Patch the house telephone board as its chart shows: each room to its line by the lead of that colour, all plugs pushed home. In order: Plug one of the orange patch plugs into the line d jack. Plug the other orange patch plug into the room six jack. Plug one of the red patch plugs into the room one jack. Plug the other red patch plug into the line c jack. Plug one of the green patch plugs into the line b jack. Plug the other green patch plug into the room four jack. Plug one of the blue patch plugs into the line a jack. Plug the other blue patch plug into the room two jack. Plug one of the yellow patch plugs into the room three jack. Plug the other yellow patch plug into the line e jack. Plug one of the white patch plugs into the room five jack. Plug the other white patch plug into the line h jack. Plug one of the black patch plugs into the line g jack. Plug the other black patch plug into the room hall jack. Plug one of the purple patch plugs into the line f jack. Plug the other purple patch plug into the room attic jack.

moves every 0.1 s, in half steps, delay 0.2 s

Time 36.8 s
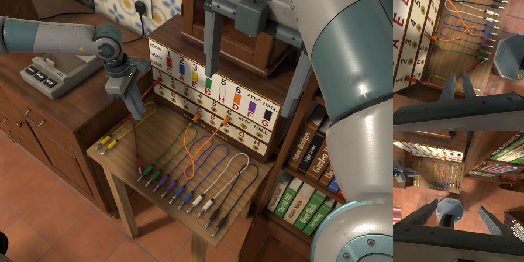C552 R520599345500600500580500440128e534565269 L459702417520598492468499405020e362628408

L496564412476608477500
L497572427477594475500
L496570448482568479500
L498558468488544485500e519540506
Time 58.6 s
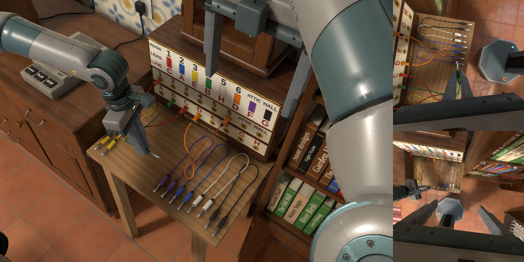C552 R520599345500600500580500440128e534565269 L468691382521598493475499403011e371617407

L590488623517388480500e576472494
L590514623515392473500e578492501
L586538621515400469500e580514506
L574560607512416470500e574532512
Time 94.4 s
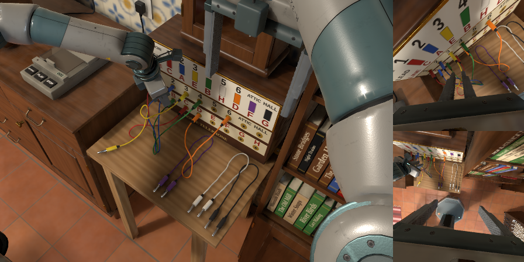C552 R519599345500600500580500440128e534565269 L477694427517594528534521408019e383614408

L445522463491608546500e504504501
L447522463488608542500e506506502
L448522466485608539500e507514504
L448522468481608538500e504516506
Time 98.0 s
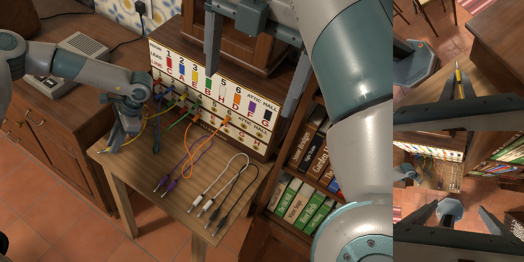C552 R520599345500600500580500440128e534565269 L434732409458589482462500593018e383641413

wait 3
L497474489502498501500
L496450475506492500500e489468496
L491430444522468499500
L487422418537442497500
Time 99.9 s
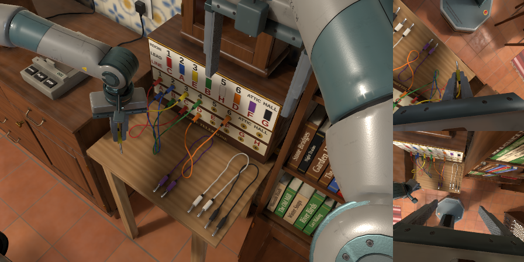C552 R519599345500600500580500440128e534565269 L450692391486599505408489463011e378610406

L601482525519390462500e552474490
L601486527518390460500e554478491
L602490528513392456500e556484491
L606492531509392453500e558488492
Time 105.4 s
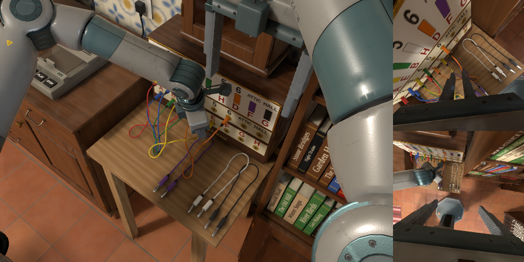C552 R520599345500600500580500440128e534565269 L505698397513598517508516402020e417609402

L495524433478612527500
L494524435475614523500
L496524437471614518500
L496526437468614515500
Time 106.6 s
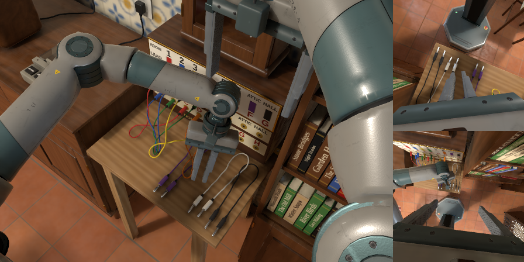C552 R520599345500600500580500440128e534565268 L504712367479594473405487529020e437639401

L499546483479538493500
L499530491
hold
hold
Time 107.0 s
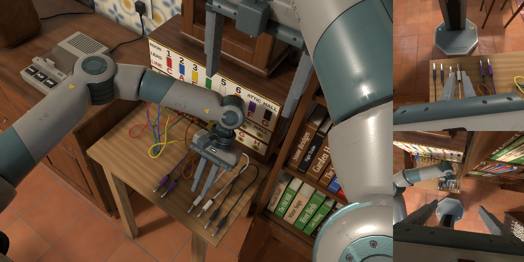C552 R520599345500600500580500440128e534565268 L504720363473589464419498559020e440648400

hold
L498500499500500500500
hold
hold
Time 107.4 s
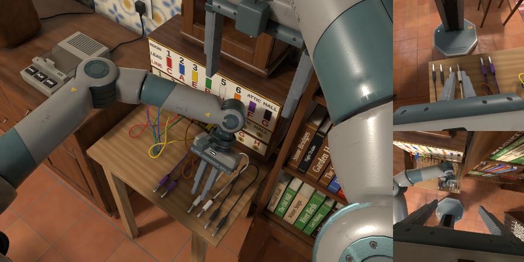C552 R520599345500600500580500440128e534565268 L505722362472589464421500561020e440649400

L496518499
L496536499
L496548499
L498546499
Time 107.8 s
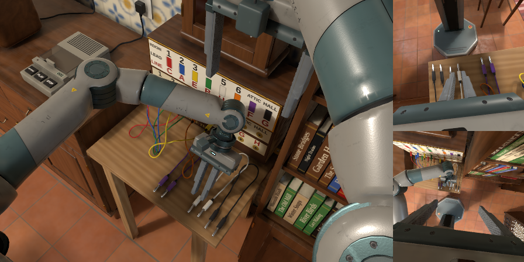C552 R520599345500600500580500440128e534565268 L504725362472589464421500561020e440651400

L498534499
L498524499
L498512499
hold
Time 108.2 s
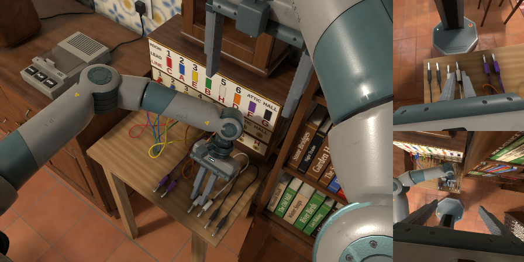C552 R520599345500600500580500440128e534565268 L504731362472589464421500561020e440655400

hold
L499500497500500500480
hold
hold
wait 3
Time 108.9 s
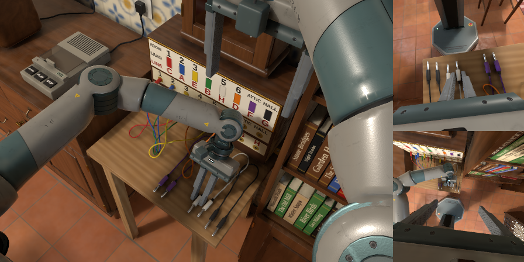C552 R520599345500600500580500440128e534565269 L504732363472589464421500561020e440655400

hold
hold
hold
hold
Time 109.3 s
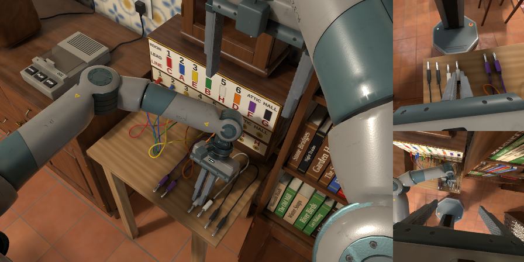C552 R520599345500600500580500440128e534565269 L504732362472589464421500561011e440656400

L496474501502496501500e499478502
L495446503506490502500
L496416507520464504500
L494400511533438509500
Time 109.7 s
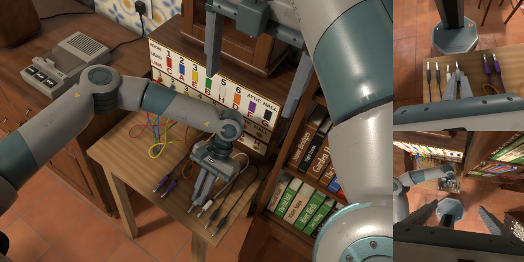C552 R520599345500600500580500440128e534565268 L504731362472589464420500560011e440655400

L492398516542412512500
L491404522547400511500
L485414531546392507500e456390504
L484422537543390504500e451390501
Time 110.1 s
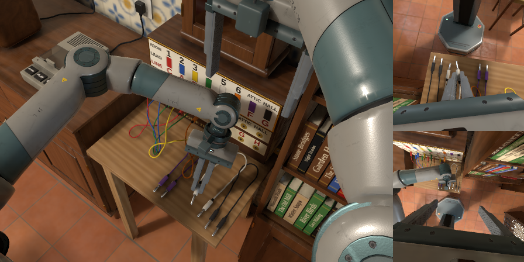C552 R520599345500600500580500440128e534565268 L503715365479594472405487528011e436641402

L481428544540388499500e446396499
L482436549538386494500
L486444554535386491500
L490450562530386485500
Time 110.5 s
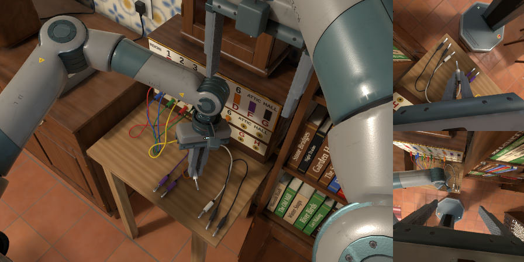C552 R520599345500600500580500440128e534565269 L500702372492599489411488457011e426619402

L496456568527386482500
L503462575525386477500
L508472578522384472500e463454492
L511478580519386468500e469462492
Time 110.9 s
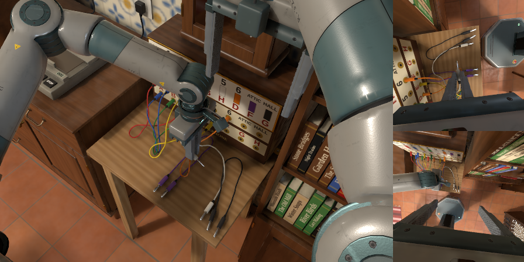C552 R520599345500600500580500440128e534565269 L499695381502600502448503415011e419611402

L516486583515386463500e472472495
L520490587511388460500
L522496592509390454500
L523504594506392451500
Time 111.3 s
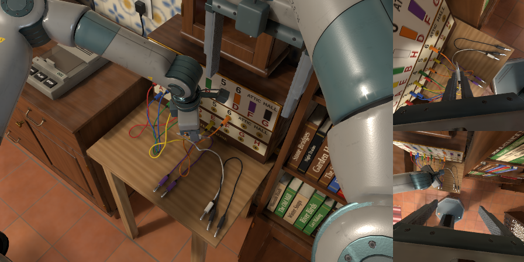C552 R520599345500600500580500440128e534565269 L501692395513598517511516402011e413604401

L527520585504402451500
L527538570500416456500e506532513
L524550548500444468500e515534511
L517548531
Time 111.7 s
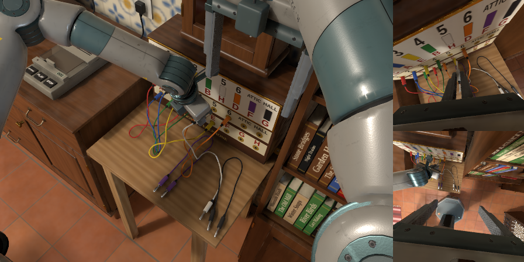C552 R520599345500600500580500440128e534565269 L506695411525591533571505430011e410606402

L510532514
hold
L502504501
hold
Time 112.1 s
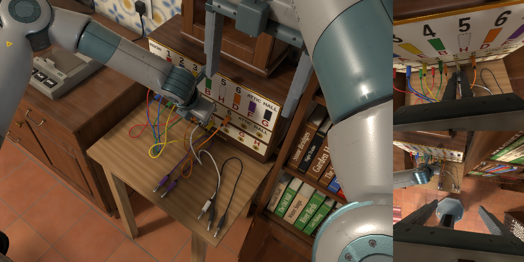C552 R520599345500600500580500440128e534565269 L508701415527589536580500440011e412610403

hold
hold
L499496502
L503494505
L507494511
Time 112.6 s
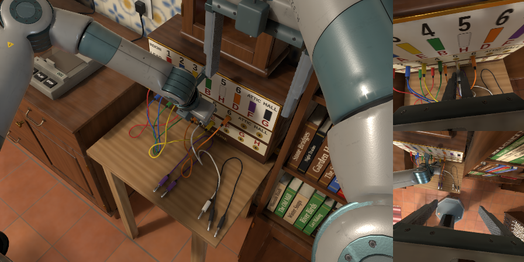C552 R520599345500600500580500440128e534565269 L509702415527589536580500440011e412610403

L511496516
L516498522
L520500528
L523498531
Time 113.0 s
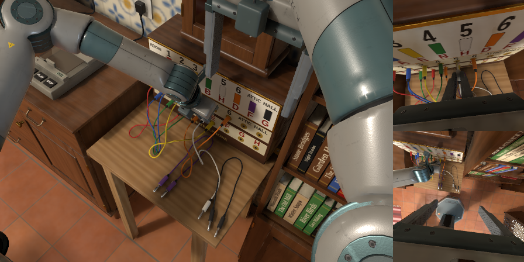C552 R520599345500600500580500440128e534565269 L510701418527589536580500440011e413611404

L525498532
L523498531
L525498534
hold
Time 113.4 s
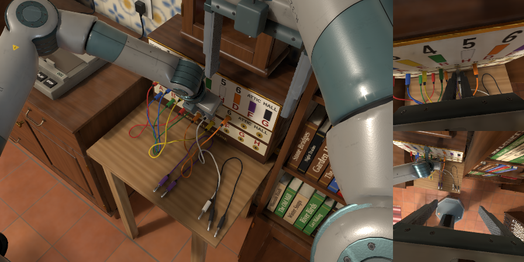C552 R519598345500600500580500440128e534565269 L513701421526590535580500440011e415613404

hold
L511496516
hold
hold
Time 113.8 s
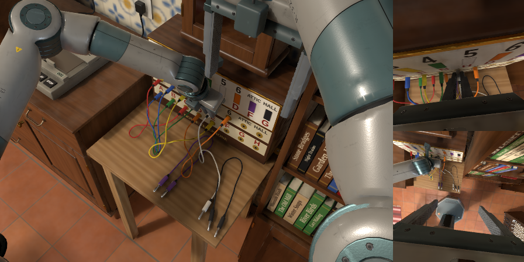C552 R519599345500600500580500440128e534565269 L514702423526590534580500440011e416614404

L506496508
L501496503506500496510
L500496500506500496508
hold
L496498494
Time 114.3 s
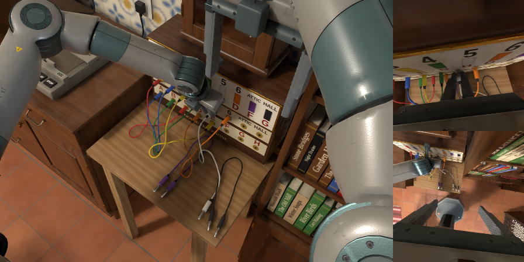C552 R520599346500600500580500440128e534565269 L515701424527590535580500440021e416613404

L494490492
L491476482e496482494
L485460468501504503500
L480452441500522513500
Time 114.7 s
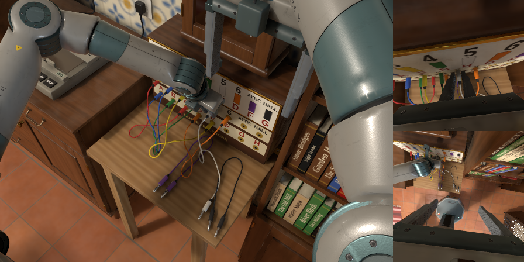C552 R520599345500600500580500440128e534565269 L514701423527589536580500440019e415613404

L477456417500546525500
L480476403498572537500
L482496401497592546500
L489512406495602547500
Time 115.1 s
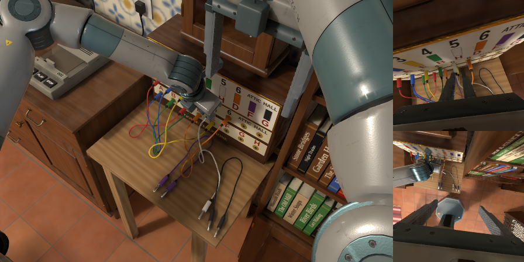C552 R520599345500600500580500440128e534565269 L511694414525591533570506429019e413607402

L491522413491608546500e539520496
L492526417487610540500e540530501
L493526420484610535500
L494526422482612530500
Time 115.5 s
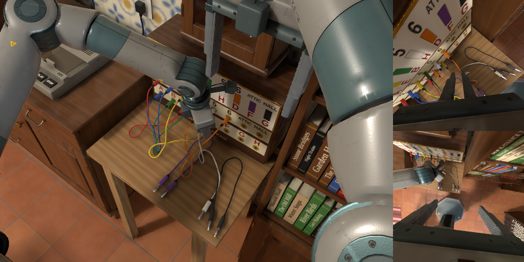C552 R520599345500600500580500440128e534565269 L509697397514598516510515402019e419608401

L496526425479612525500
L497526425476614521500
L499526428473612516500
L501526429471612511500e546566501
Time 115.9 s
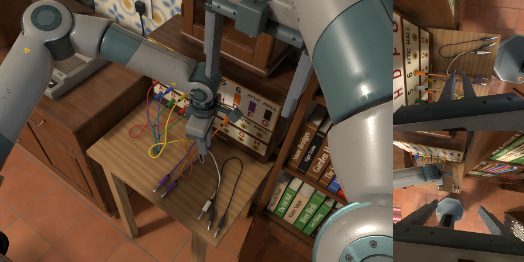C552 R520599345500600500580500440128e534565268 L508701386505600502455504411019e423613401

L503528429468612506500e547564497
L505530428463612503500
L507532429461610497500
L510538427458610494500
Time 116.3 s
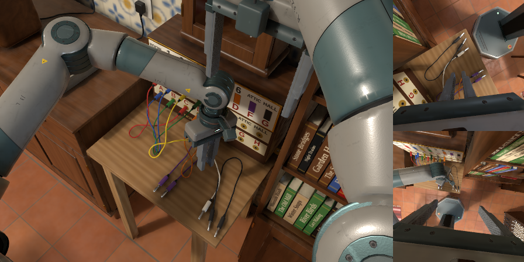C552 R520599345500600500580500440128e534565268 L509705375494599486411488456019e430623402

L510544432457606490500
L508552437458596488500
L506558451460582487500
L503556465470560488500
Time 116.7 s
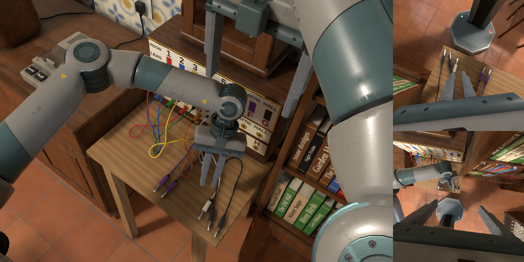C552 R520599345500600500580500440128e534565269 L510712364483594470402488518019e438636400

L503550480480538491500e518550489
L499532489e515524492
Le506510496
hold
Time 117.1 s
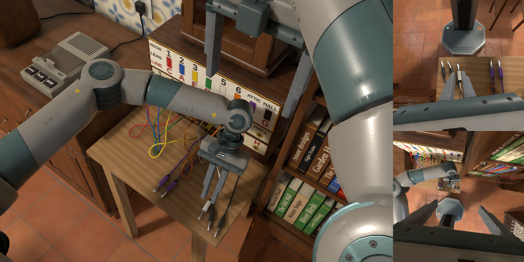C552 R520599345500600500580500440128e534565269 L511721358477589461413499550019e443649398

hold
hold
hold
hold
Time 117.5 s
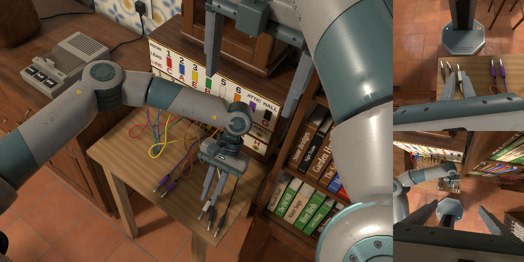C552 R520599345500600500580500440128e534564268 L511722358477589461414500551019e444650398

hold
L497498501
hold
hold
L498498499
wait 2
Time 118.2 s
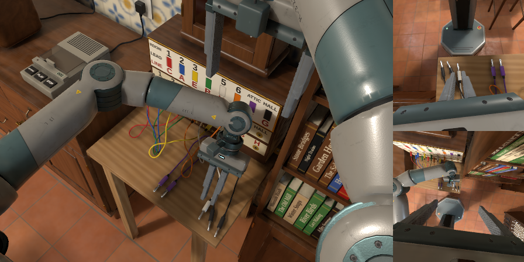C552 R520599345500600500580500440128e534565268 L511722358477589461414500551019e444650398

L493518502500502500500
L490536505500504500500
L490542505
L493536502
L496526499
L498520499
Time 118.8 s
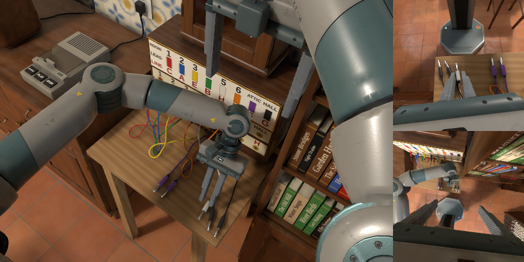C552 R520599345500600500580500440128e534565268 L510727359476589461415500552019e443652398

L498516499
L498514499
L499510497
hold
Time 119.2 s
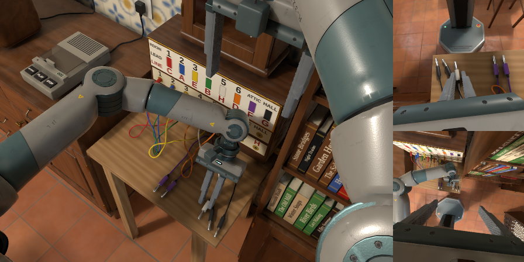C552 R520599345500600500580500440128e534565268 L510731359476589461415500553019e443655398

L499506497
L499506497502500501481
hold
hold
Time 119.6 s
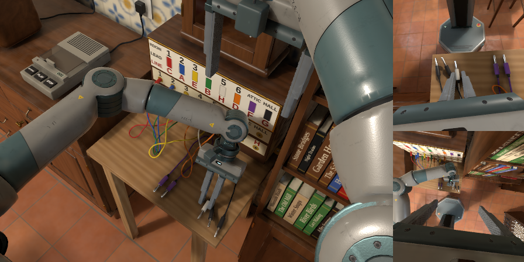C552 R520599345500600500580500440128e534565268 L510731359476589461415500553014e443655398

hold
hold
hold
L499482497502498501500
L503460499506490502500
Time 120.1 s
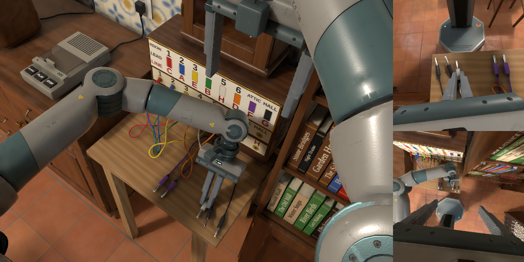C552 R520599345500600500580500440128e534565268 L510731360476589461415500553011e443655398

L508442501517466506500
L515436505530438510500
L522444509538414513500e493420502
L528452516542402512500
